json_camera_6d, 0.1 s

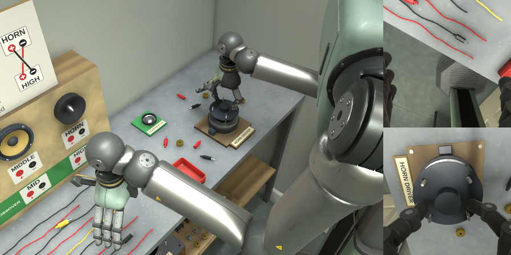R 115 -87 1303, -1 69 72, -76 -47 45, 46, tips 0 -33 145, 23 102 130, 0 31 147, -23 103 129. L -171 208 906, -1 69 72, 25 -69 67, 126, tips 0 76 145, 23 -74 147, 0 -74 147, -23 -74 147. Base. Camera 1001, 1 -69 -72
{"right": {"position": [0.115, -0.087, 1.303], "rotation": [-0.650, 0.542, -0.533, -0.760, -0.473, 0.445], "gripper": 0.046, "thumb": [0.000, -0.033, 0.145], "index": [0.023, 0.102, 0.130], "middle": [0.000, 0.031, 0.147], "ring": [-0.023, 0.103, 0.129]}, "left": {"position": [-0.171, 0.208, 0.906], "rotation": [-0.968, -0.190, 0.166, 0.252, -0.695, 0.673], "gripper": 0.126, "thumb": [0.000, 0.076, 0.145], "index": [0.023, -0.074, 0.147], "middle": [0.000, -0.074, 0.147], "ring": [-0.023, -0.074, 0.147]}, "base": [0.000, 0.000, 0.000]}

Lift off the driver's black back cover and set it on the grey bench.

{"right": {"position": [0.114, -0.078, 1.312], "rotation": [-0.649, 0.543, -0.533, -0.760, -0.475, 0.443], "gripper": 0.047, "thumb": [0.000, -0.033, 0.145], "index": [0.023, 0.103, 0.129], "middle": [0.000, 0.031, 0.147], "ring": [-0.023, 0.102, 0.129]}, "left": {"position": [-0.171, 0.208, 0.906], "rotation": [-0.968, -0.191, 0.166, 0.252, -0.695, 0.673], "gripper": 0.126, "thumb": [0.000, 0.076, 0.145], "index": [0.023, -0.074, 0.147], "middle": [0.000, -0.074, 0.147], "ring": [-0.023, -0.074, 0.147]}, "base": [0.000, 0.000, 0.000]}
